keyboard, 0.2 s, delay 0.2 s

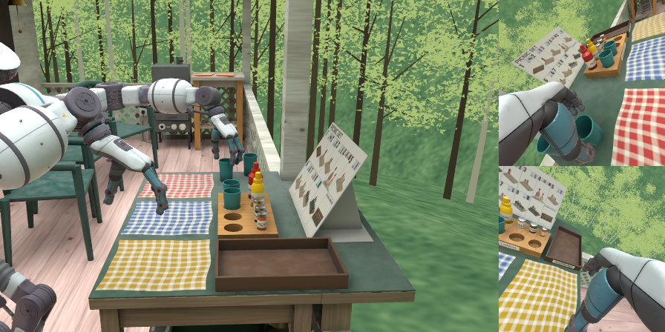R -271 435 1043, 0 100 0, 97 0 -26, 119, tips 21 -14 152, 30 130 154, 6 130 155. L -88 538 1741, 0 100 1, -74 -1 67, 78, tips 21 -9 153, 34 -107 155, 9 -107 155. Base. Camera 633, 0 31 95, 100 -1 0

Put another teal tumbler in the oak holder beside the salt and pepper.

L> f3
